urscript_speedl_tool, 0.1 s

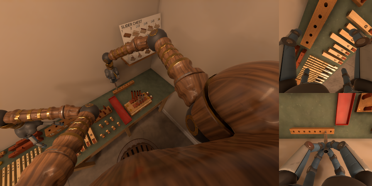R -264 738 652, -5 100 7, -99 -6 12, 14, tips 0 -15 179, 17 0 180, 0 18 180, -16 0 180. L -701 736 150, 0 100 0, 91 0 42, 195, tips 0 110 179, 110 0 179, 0 -110 179, -110 0 179. Base. Head -25 56. Camera 1716, 0 83 55, 100 0 0

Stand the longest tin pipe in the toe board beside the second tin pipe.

speedl(in_tool([0.000, 0.000, 0.000, 0.00, 0.00, 0.00]), a=5) # right
rq_move(255) # right
set_thumb([0.000, 0.021, -0.010]) # right
set_index([-0.027, 0.000, -0.015]) # right
set_middle([0.000, -0.023, -0.018]) # right
set_ring([0.027, 0.000, -0.019]) # right
speedl(in_tool([0.000, 0.000, 0.000, 0.00, 0.00, 0.00]), a=5) # left
rq_move(0) # left
set_thumb([0.000, 0.000, 0.000]) # left
set_index([0.000, 0.000, 0.000]) # left
set_middle([0.000, 0.000, 0.000]) # left
set_ring([0.000, 0.000, 0.000]) # left
set_base([0.000, 0.000, 0.00])
set_head([0.00, 0.00])
